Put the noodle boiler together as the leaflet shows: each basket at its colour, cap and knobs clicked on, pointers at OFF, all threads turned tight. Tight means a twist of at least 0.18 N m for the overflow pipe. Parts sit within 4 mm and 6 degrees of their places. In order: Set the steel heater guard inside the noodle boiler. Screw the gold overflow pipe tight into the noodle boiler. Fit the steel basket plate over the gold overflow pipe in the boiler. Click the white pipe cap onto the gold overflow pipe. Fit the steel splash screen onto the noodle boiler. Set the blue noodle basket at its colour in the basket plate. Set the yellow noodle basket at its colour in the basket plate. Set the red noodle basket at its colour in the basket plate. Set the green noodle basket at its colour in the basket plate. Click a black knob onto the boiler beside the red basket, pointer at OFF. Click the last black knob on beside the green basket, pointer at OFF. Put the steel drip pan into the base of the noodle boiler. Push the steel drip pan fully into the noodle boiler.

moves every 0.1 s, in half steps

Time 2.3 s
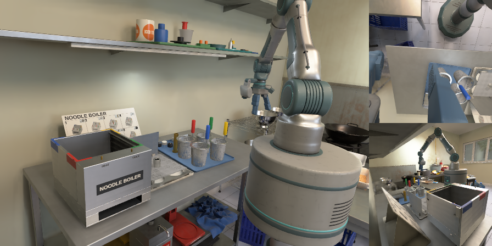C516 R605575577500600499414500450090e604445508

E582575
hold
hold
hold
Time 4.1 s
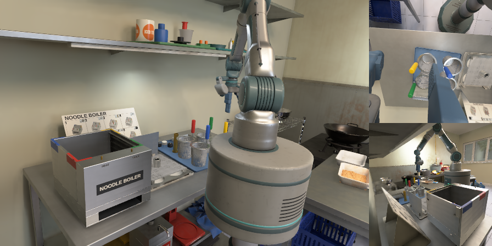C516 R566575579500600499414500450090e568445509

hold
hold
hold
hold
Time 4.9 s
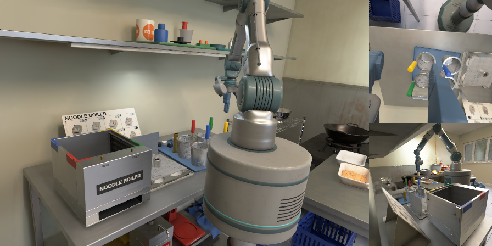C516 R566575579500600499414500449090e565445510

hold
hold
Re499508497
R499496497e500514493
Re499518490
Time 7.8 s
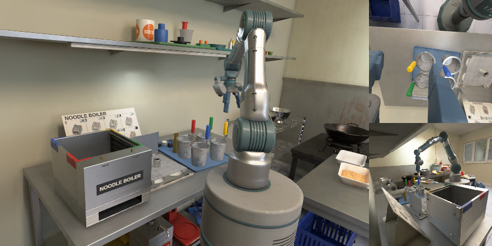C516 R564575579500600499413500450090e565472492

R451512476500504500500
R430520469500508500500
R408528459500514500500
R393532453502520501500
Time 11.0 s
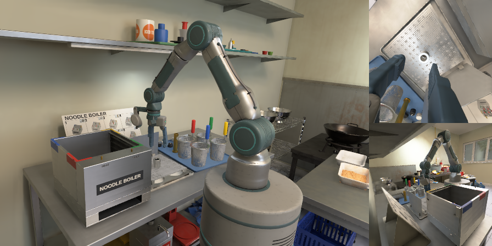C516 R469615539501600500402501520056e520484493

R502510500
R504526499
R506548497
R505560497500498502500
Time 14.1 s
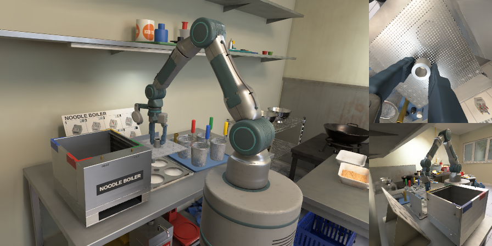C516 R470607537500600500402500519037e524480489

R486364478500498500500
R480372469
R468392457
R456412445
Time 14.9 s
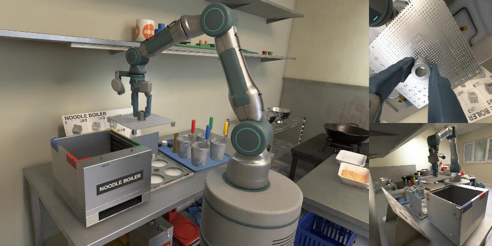C516 R451572514500600500402500518037e529473472

R405488401
R403494404
R405502412498498502500
R408510421
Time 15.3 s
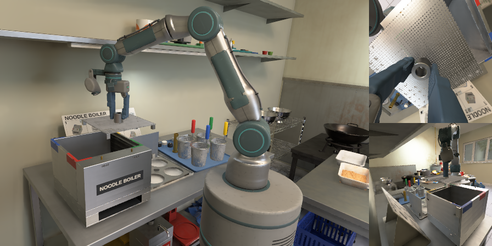C516 R430571495501600500402501518037e517478468

R418520439
R432528459
R454534480
R474536490
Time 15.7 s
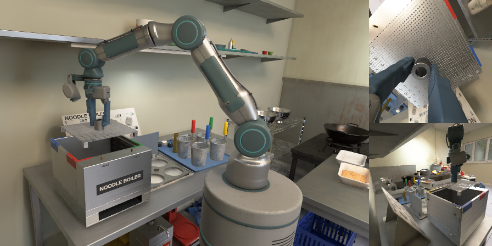C516 R415577486500600500402500517037e505485466

R491530497
R500520500
R504508499
R502500500
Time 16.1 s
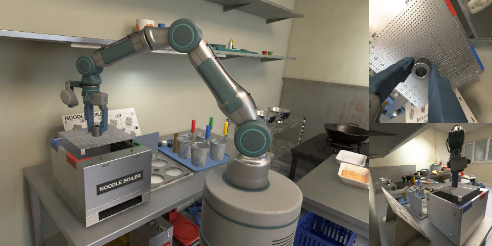C516 R414582485500600500402500518037e503487466

hold
hold
hold
R504500499
R504508499
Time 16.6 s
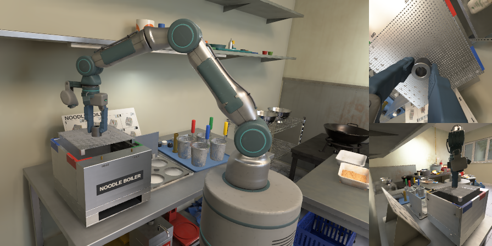C516 R414583485500600500402500518037e502487466

R504514499502500498500
R504518499
R504522497
R504526499
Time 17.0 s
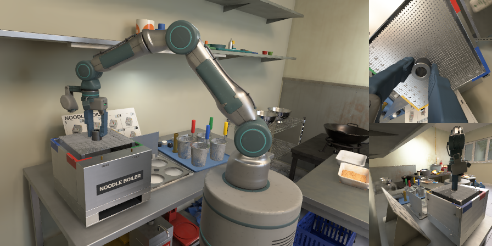C516 R414587485501600500402500518037e501488466

R504528499
R504532499
R504542499
R504552499
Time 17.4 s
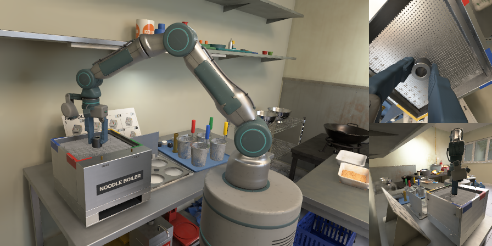C516 R414596485500600500402500518037e498491467

R504554499
R502550500
R504538499
R504530499
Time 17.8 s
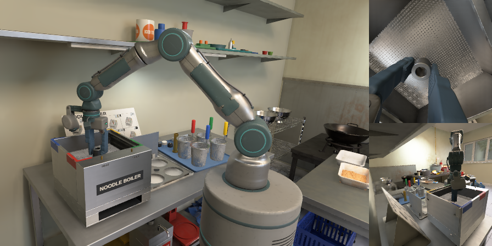C516 R414607485501600500402501518037e494494468

R504526499500498500500
R504530499
R502534500
R504536499
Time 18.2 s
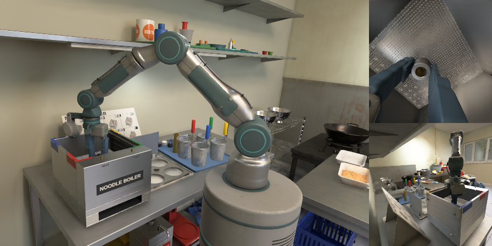C516 R414614485501600500401501517037e492497468

R504538499
R504536499
R502528500
R504518499
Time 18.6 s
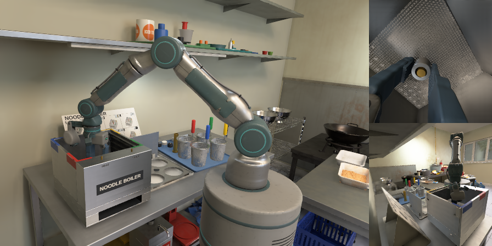C516 R414623485501600500401501517037e489501469

R504510499
R502504500
R502502500
hold
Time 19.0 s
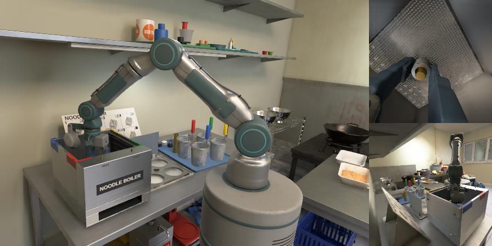C516 R414624485501600500401500517037e488502469

hold
hold
hold
R502504500500502500517
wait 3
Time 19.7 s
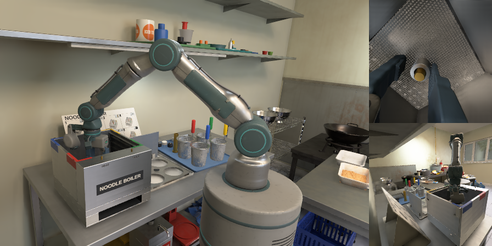C516 R414625485501600500402501517054e487503469

R504492497
R498488498
R496470501
R498446500
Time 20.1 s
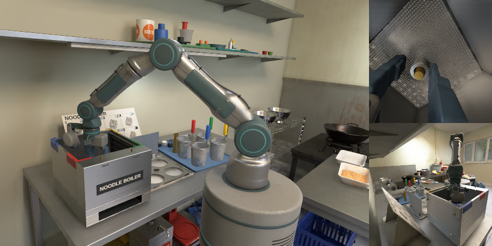C516 R413623485501600500402501517054e488502469

R502418500
R504396499
R504386499
R502388500
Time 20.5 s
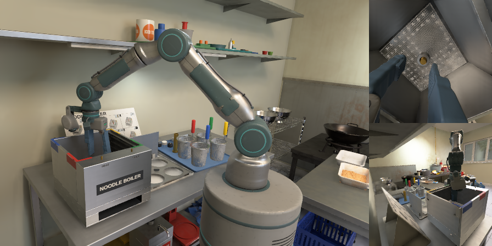C516 R413604485500600500402500517054e495494468

R505404503
R510422510500498498500
R525442528500496500496
R543454550500494500500
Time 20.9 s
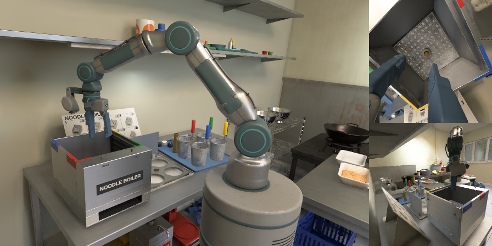C516 R415587488500600500401500516053e502488468

R564468573500492500500
R580484592500488500500
R590498603500484500500
R592506609500482498500
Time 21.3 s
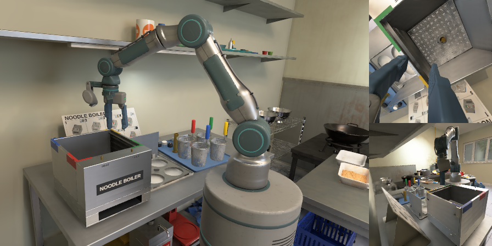C516 R430584506500600500400500508050e512482474

R588512612502482498500
R582514615502480500500
R580516616502478500500
R580518619502476500500
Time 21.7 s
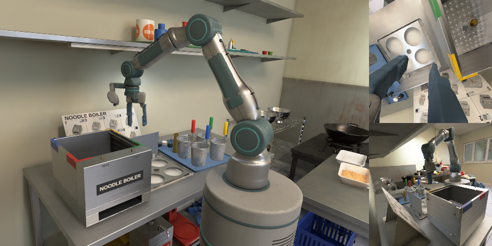C516 R447587530500600500400500493050e519480483

R577520620502476498500
R576520620500476498500
R575522620500476498500
R577522621502476500500
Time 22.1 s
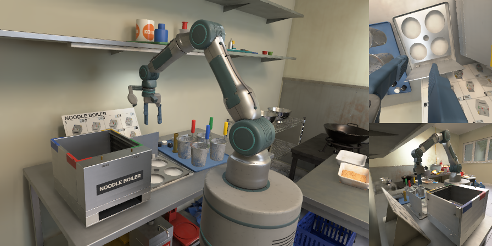C516 R463591555500600499403500476050e523484495

R577524619502478501500
R574524619502478499500
R575528619503480499500
R573532619503482499500
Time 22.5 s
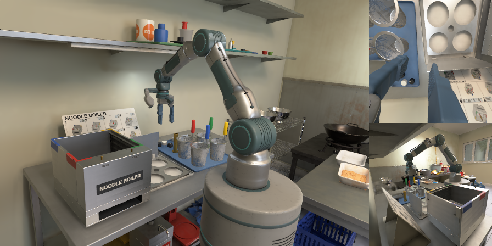C516 R478597579500600499408499460050e527490509

R568536613503484499500
R561540600503486499500
R550544582503490499500
R537544561503492499500
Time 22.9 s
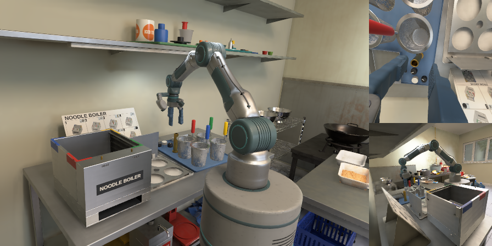C516 R491605600500600499413499451050e530501523

R524538539
R513528521503498499500
R506516510
hold
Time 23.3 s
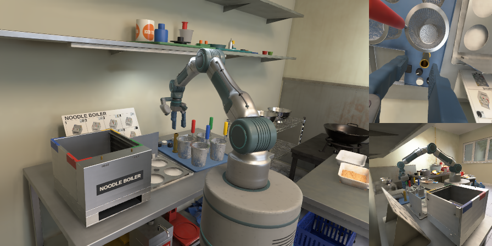C516 R495612607500600499414500449050e531507528

hold
hold
hold
R501498498
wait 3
R499496497
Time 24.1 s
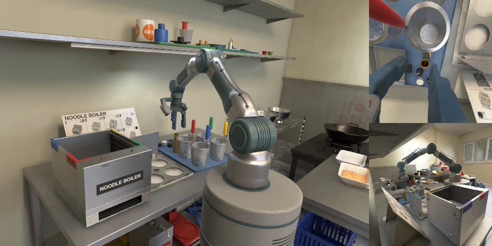C516 R495612607500600500414500450050e531507528

R498496496
hold
hold
hold
R498508499
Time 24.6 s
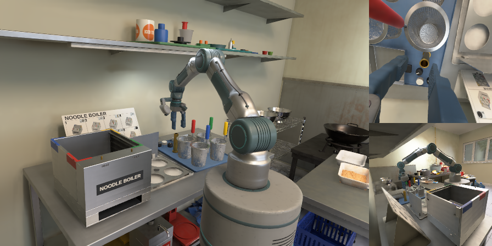C516 R495612607500600500414500450050e530507528

R497518501
R496532502499498502500
R496538502
R500542500
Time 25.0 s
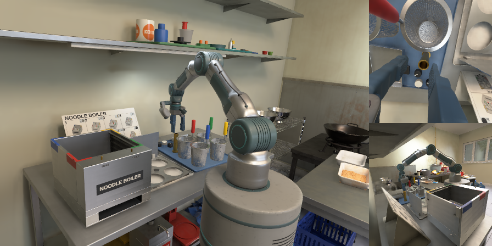C516 R494618607500600499414499449050e529510531

R501540498
R501538498
R499534497
R499528497
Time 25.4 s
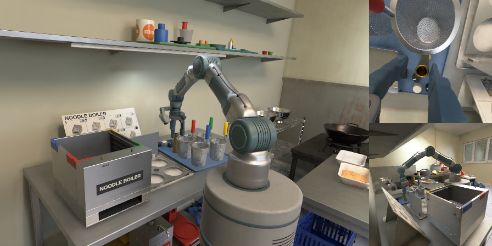C516 R494627608500600499414499449050e528514533

R499518497
R502508497
hold
R501498498
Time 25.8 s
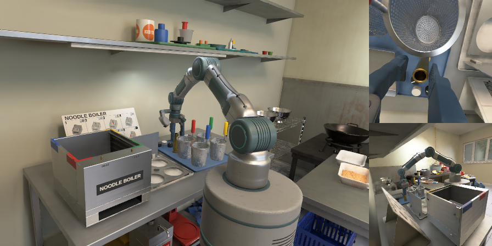C516 R494630607500600499414499449050e528516533

hold
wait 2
R503498499
R504498500
R505498503501502498500
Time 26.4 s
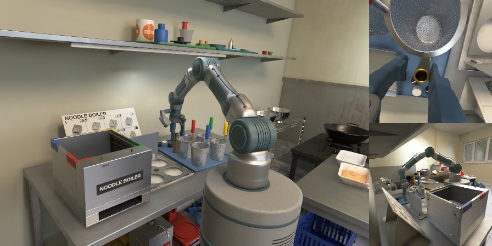C516 R494630608500600499414499449050e528516534

R505498503501502498460
R504498500500500500460
R503496499500500500460
R501496498
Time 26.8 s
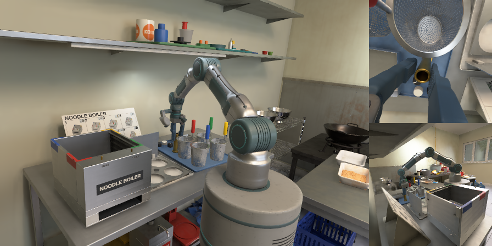C516 R495630609500600500414500449027e528516534

R499496497500500500469
hold
R501494498
R499484502
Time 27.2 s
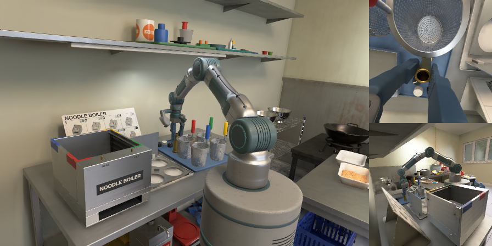C516 R495630608500600499414500449027e528516534

R496470502
R490452497500494500500
R480438486500488500500
R469428462501476498500
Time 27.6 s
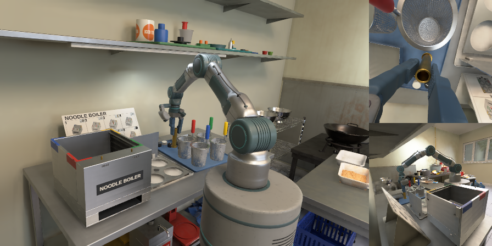C516 R492620607500600500417500444027e528512532

R461428436501462498500
R461430407500446500500
R467432388500434500500
R475436378500422500500
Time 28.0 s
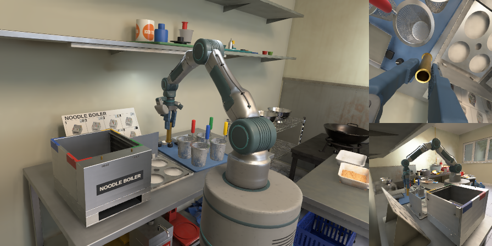C516 R484606588500600501446501416027e527497518

R479438374497414500500
R478440378497410499500
R475442384497408499500
R472442391498406498500
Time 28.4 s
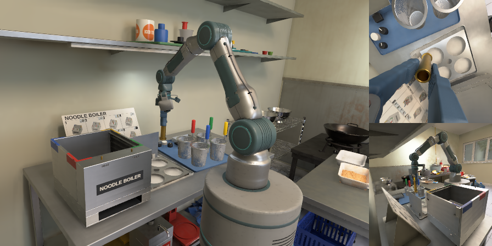C516 R479594563500600501509501400027e530483500

R468442396498406500500
R465444400498406500500
R463444402498406499500
R460444404498406499500
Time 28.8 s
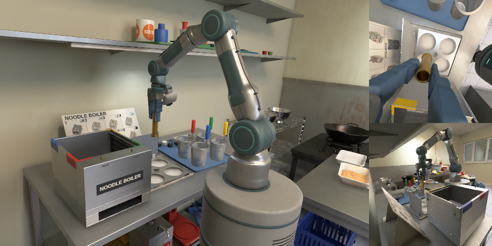C516 R471583543500600501569500428027e532475486

R456442405500406500500
R451442407498406501500
R446442409498406501500
R437444411497406499500
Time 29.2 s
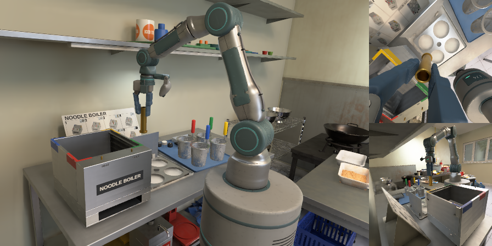C516 R461572524500600500599500487027e534472475

R426446411498406500500
R414454409498408500500
R410462405498410502500
R405472406498418501500
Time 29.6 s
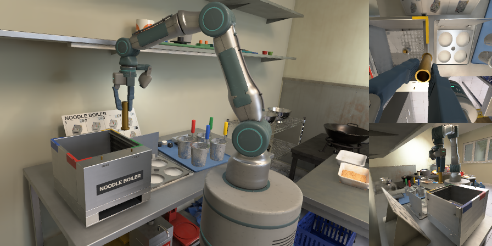C516 R443563505501600500586499551027e528473470

R408480412499428502500
R412492423499442502500
R421504435499456501500
R437518452499468501500
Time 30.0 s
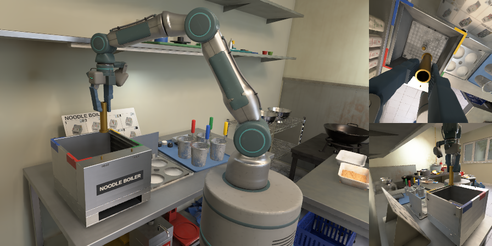C516 R425563490501600500561499580027e516478467

R454530468498478501500
R474544481500488503500
R490554492499496503500
R501562497
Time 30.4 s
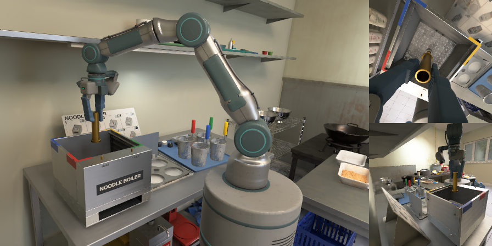C516 R420573487501600500554500584027e509482466

R502560499
R502546499
R504526500
R504508500
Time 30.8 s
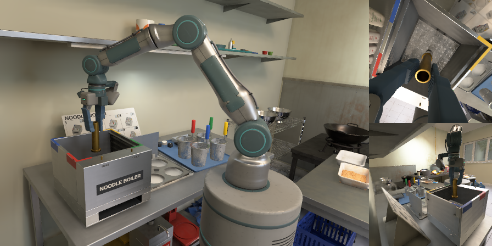C516 R419582487500600500554500584027e506484467

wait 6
R504496500
R506496501
hold
hold
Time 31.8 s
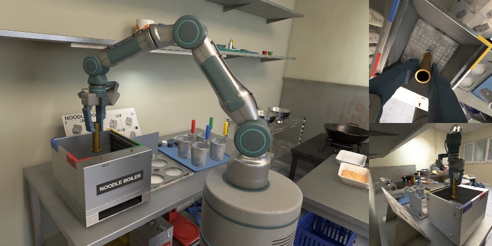C516 R420582487500600500554500584027e507484467

hold
R504508500
R504520500
R506534501
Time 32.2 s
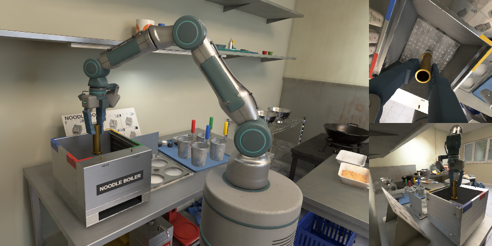C516 R420585487500600500554500584027e506484467

R507540500
R507536500
R506524501
R504514500
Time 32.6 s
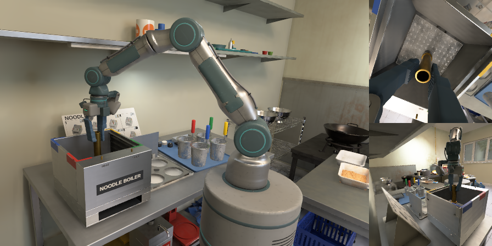C516 R421592487500600500554500584027e504486468

R504512500
R502508499
R503508501
R503506501
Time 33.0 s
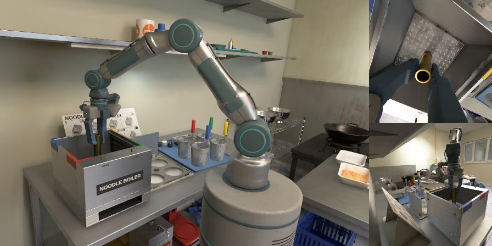C516 R421595487500600499554500584027e503487468

R504504500
hold
hold
R507500496500548500500
R508498490500596500500
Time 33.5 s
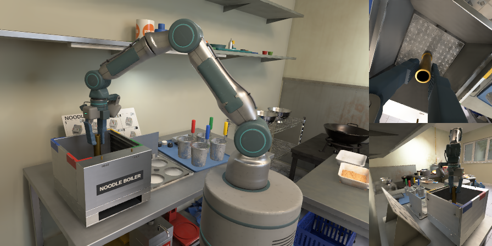C516 R421595487500600500564500577027e503487468

R508498488500620500500
R506498487500620500500
R503498486500620500500
R501498488500620502500
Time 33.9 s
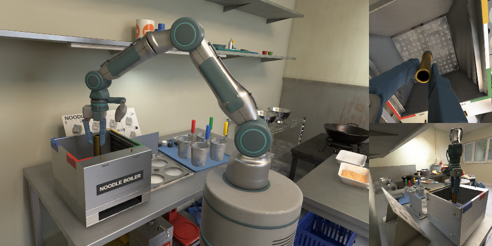C516 R422595484500600500600500502027e504486466

R498498488500620502500
R496498489500620502500
R494498492499620503500
R491498494500620503500
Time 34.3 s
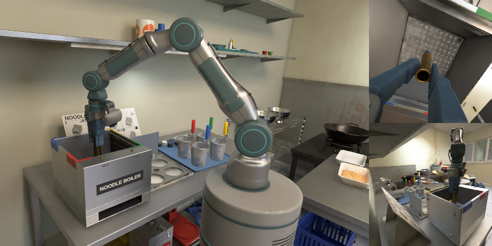C516 R421595482501600501566500425027e503486465

R490498496500620503500
R489498499501620503500
R491498503501620502500
R492498505502620504500
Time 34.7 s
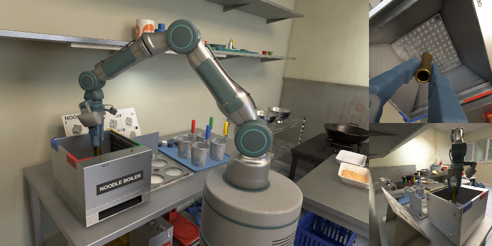C516 R418595481501600501486501401026e501488465

R493498507503620504500
R495498510503620501500
R496498512503620501500
R500498514503620500500
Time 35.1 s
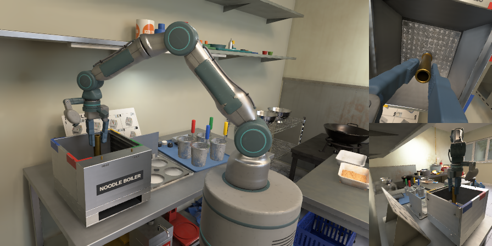C516 R416595483501600500415501447026e499489466

R503498514502618501500
R505498515502618501500
R508498513502620500500
R511498513502620500500
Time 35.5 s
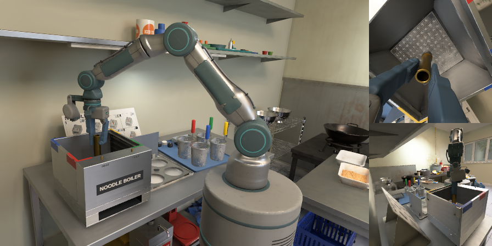C516 R415596486501600499404501530026e499490467

R514498510502620499500
R517498509502620499500
R518496505501620499500
R518496503501612498500
